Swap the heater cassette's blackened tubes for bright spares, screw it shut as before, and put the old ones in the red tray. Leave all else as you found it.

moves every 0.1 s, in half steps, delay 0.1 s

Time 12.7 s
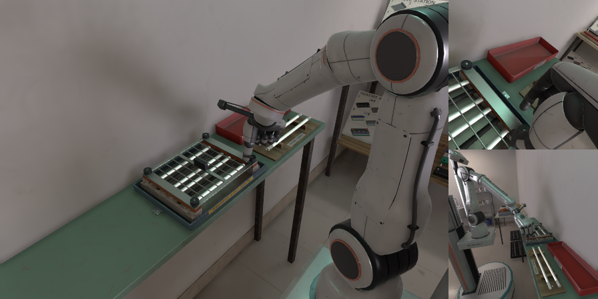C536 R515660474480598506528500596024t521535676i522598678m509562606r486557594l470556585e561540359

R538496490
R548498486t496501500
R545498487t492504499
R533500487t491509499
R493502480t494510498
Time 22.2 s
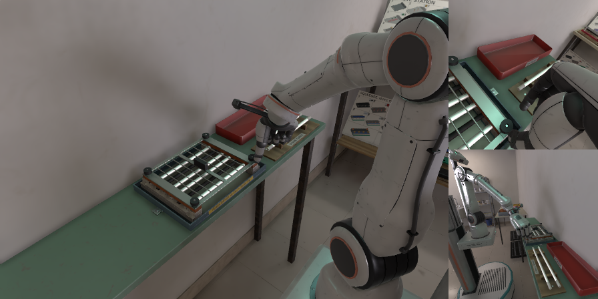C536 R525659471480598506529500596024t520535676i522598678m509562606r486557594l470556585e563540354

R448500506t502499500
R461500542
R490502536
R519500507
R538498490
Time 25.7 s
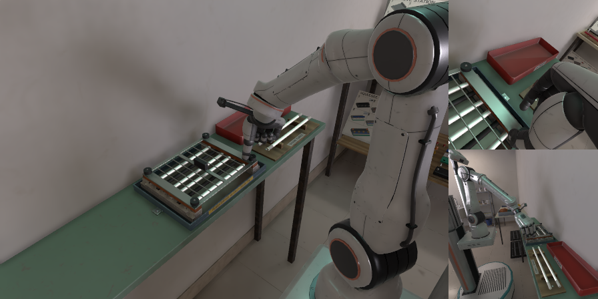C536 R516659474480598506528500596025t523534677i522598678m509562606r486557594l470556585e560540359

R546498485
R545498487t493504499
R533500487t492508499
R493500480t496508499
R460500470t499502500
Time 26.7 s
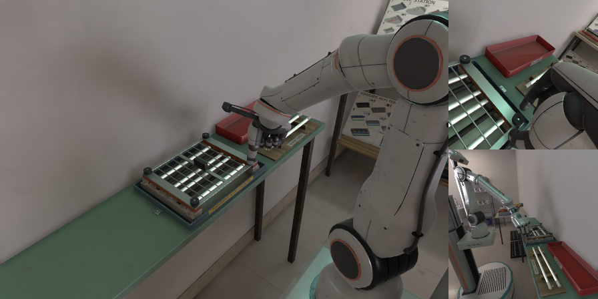C536 R519658467480598506529500596024t521535676i522598678m509562606r486557594l470556585e564540352

hold
R500496500500504500500
R502494501500510500500
R501490503500516500500
R501490503500520500500
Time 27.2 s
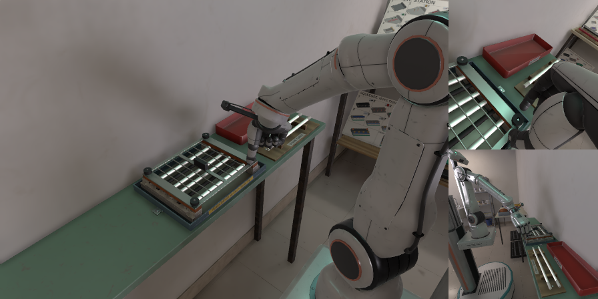C536 R519658467480598507533500594024t521535676i522598678m509562606r486557594l470556585e564540352

R501504503498516499500
R500518500498508499500
R501518498500516500500
R501510498500526500500
R498502499500520500500
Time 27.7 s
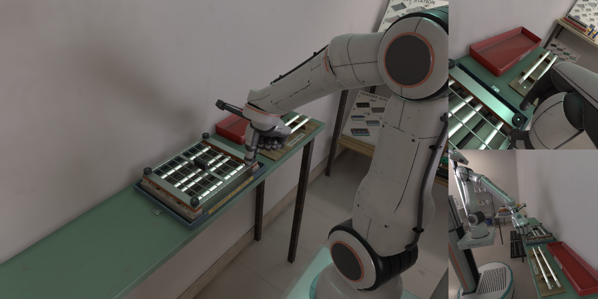C536 R519660467482598510548500588024t521535676i522598678m509562606r486557594l470556585e562540356

hold
hold
Rt500502500i500498500
Rt500504500i500496500
hold
Rt500503500i500496500
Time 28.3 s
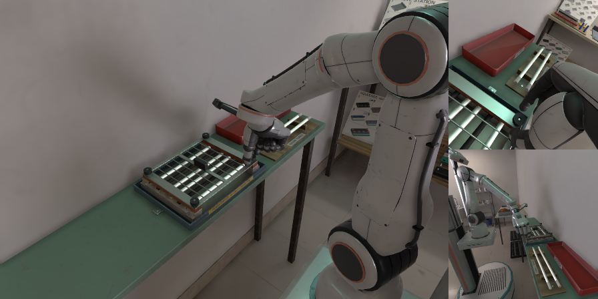C536 R519660468482598511554500584020t521537676i522596678m509562606r486557594l470556585e561540357

Rt500503500i500496500
Ri500496500
Rt500503500i500496500
Rt500503500i500495500
Rt500503500i500495500
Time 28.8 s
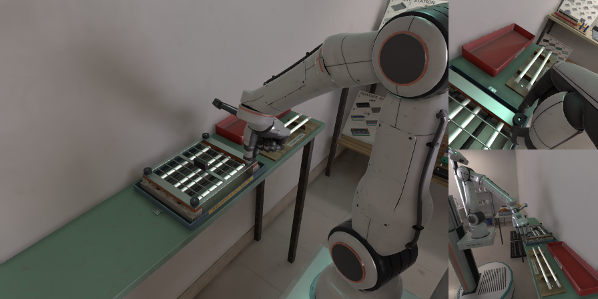C536 R519660468482598511554500584014t521541676i522591678m509562606r486557594l470556585e561540357

Rt500503500i500495500
Rt500503500i500495500
Rt500499500i500499500
Rt500506498i501493497m500500498r500500498l500500498
Rt501514496i502486495m500499495r500500496l500500496
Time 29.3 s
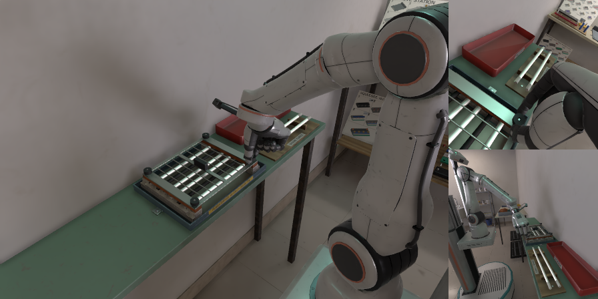C536 R519660468482598511553500584010t521543677i522586679m509562606r486557594l470556585e561540357

Rt502518495i503482494r500500496l501500496
R501496498i502484495m500500495r500500496l501501496
R501494498500498500500m500500495r500500496l501501496
R502494501500488500500r500501496
R502496501500478500500t503517495m500500496r500501496l500501497
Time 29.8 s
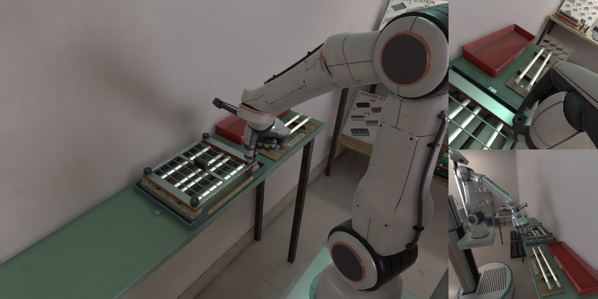C536 R519659468482598511552500585007t521545676i522584678m509562598r486557587l470557578e561540357

R502498501500470500500m500500496r500501496l500501497
R502496501500466500500
R502496501502466501500m500500496r500501496l500501497
R502494501502470501500i503484494m500500496l500501497
R502492501502480501500
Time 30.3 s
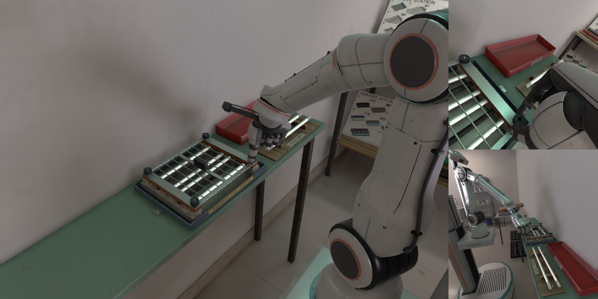C536 R519659468480598505525500597007t521545676i522585678m509562593r486558582l469558574e563540353

R502488501m500501497r499502498l500501499
hold
hold
hold
R500486500
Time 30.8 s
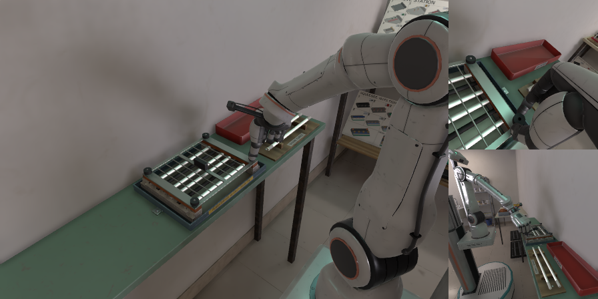C536 R519657468480598504520500598007t521545676i523584677m509563589r486560580l469560572e564540352

R497474498
R480466483
R459470467500502500500
R435482448
R419494436498502499500
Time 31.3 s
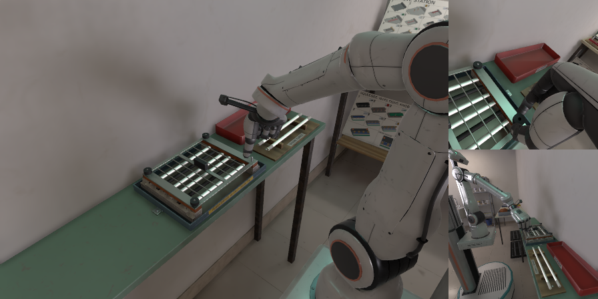C536 R513651463480598505521499598007t521545676i523584677m509563589r486560580l469560572e566540347

R413502431497502501500
R412502429497502501500
R412502430497502501500
R412502430
R410502429497502501500
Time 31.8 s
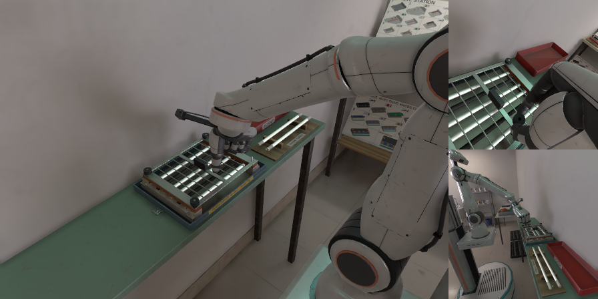C536 R490650445480598506524499597007t521545676i523584677m509563589r486560580l469560572e569540348

R412502430
R413502431496500502500
R413502431496502502500
R413504431
R414508433496502500500
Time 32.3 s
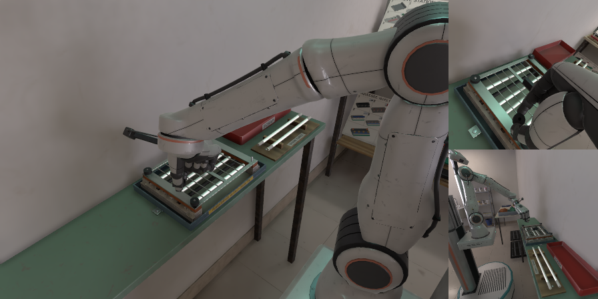C536 R466650426480598507527499596007t521545676i523584677m509563589r486560580l469560572e561540355

R432514446t504517495i502484495r500502499
R450520459497502501500
R464524470
R472528477
R480534483
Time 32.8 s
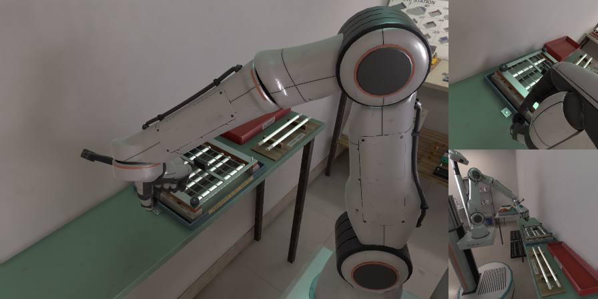C536 R451655414481598507529499596007t522546676i522585678m509563589r486561579l469560572e546542358

R485538486
R487540490
R491540492
R498542496
R501542498
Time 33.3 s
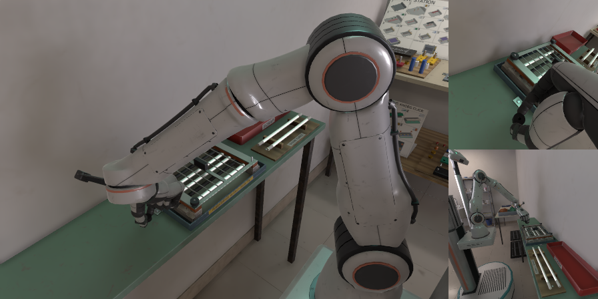C536 R447666411481598506529500596007t522546676i522585678m509563589r486561579l469560572e537544359

R503538499
R503528499t502512497i502488496
R503514499t501504499i501496499
Rt500499500i500501500
Rt500499500
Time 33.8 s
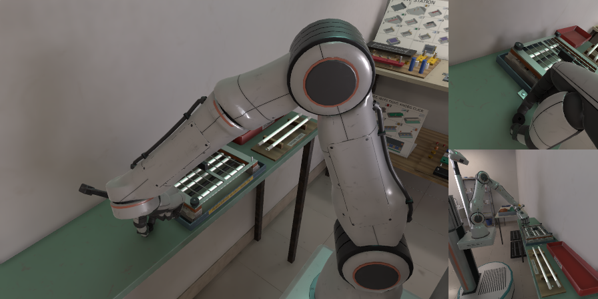C536 R447673410480598506528500596008t522545676i523585678m509563589r486561579l469560572e532546360

Rt500498500i499502500
Rt500498500i499503500
Rt500494500i499508500m500499502r500499502l500499502
Rt500490500i499513500m500500503l500500504
Rt499488500i499513500m500499510r500497508l500498505
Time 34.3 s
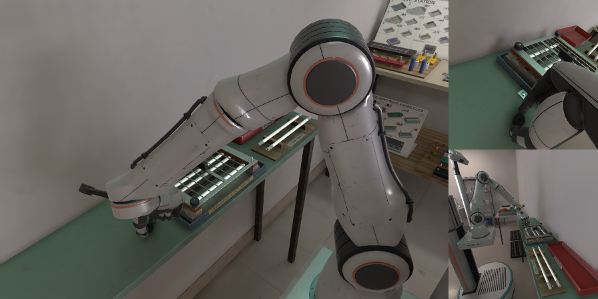C536 R447673410480598506528500596015t522540676i522591678m509563590r486561580l468559573e532546360

Rt499490500i499511500m500499507r500498505l501497508
Rt500498500i500507500m500497507r500498509
Rt500504500i500501500m499500508r500499508l502498506
Rt501513499i501490499m499500504r500499504l501500502
Rt501518497i502483497m500502498r500501497l501501497
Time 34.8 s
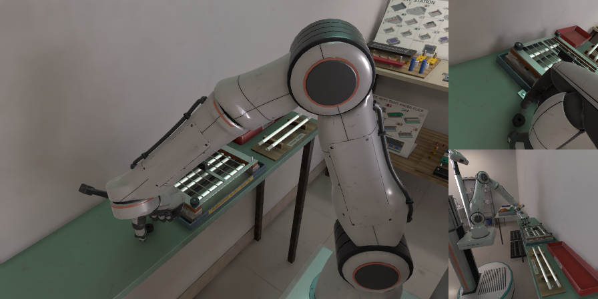C536 R447673410480598506528500596028t521533676i521603677m509561602r486557592l470555583e532546360

Rt501518496i502481496m500500495r500500496l501501496
Rt501513497i502487497m500500495r500500496l501501496
Rt499487503i498510503m500500503r500500503l500500502
R502500501t499484504i498513504m500500503r500500503
Rt499482503i497514503
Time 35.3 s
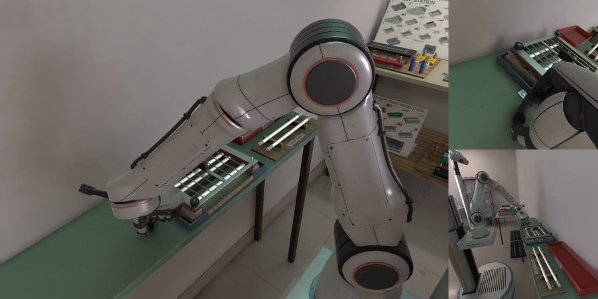C536 R447674410480598506528500596012t522543675i522592677m509561600r486558589l470557580e532546360

Rt500492501i499506501m500500503r500500503l500500502
Rt500496500i499503500m500500503
Rt500499500m500500503l500499502
R503500502t500501500m500501503r500500501l501499501
R503488502l501499501
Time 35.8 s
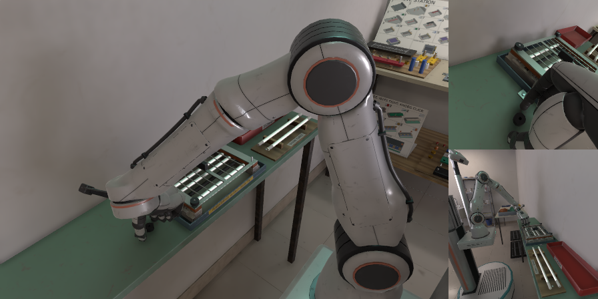C536 R446673410480598506528500596028t521531677i521600678m509561604r486558593l469556584e532546360

R502474501t500502500
R502450504t500502500i500498500
R505436507t500502500i500497500
R508430518t500502500
R512436530
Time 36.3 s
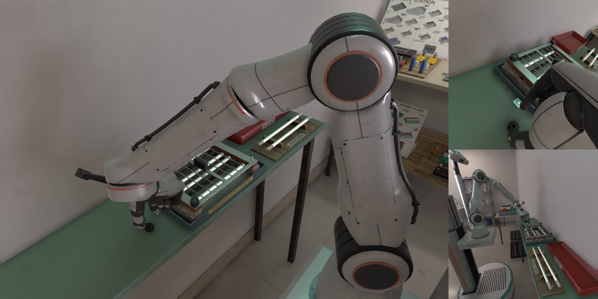C536 R447662412480598506529500596026t521534677i521600678m509562606r486557594l470555584e538544359

R519448546
R526462562
R532476579
R538488594
R542496601502500501500
